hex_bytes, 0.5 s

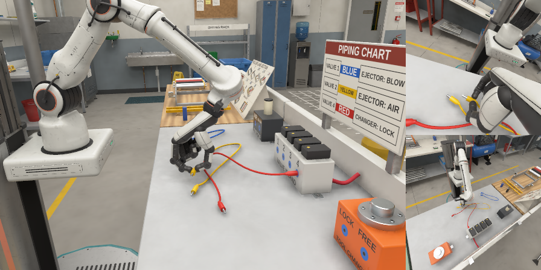R -38 423 833, 11 98 -18, -97 14 21, 0, tips 25 52 154, 26 80 156, 9 64 89, -15 61 79, -31 60 72. Base. Camera 460, -1 34 94, 100 3 0

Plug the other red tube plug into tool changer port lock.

51A6B17B8778782430FFF800800800800800800800800800800800800800800800800800800
